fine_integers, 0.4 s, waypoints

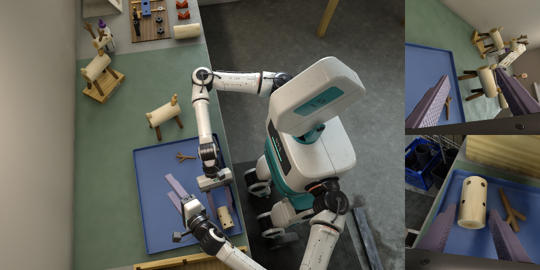R 376 130 29, -6 70 -71, 100 9 0, 56. L 550 51 225, 35 -87 -34, -7 -39 92, 78. Base. Camera 510 427 1324, -9 -44 -89, -97 23 -1
37616,13033,2905,-16747,-18267,-6881,5612,54988,5059,22494,19360,1631,4036,7827,0,0,0

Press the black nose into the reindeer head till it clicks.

37730,11120,6636,-16865,-18492,-6555,5612,54713,5578,22049,19511,1373,4027,7827,6,4,1
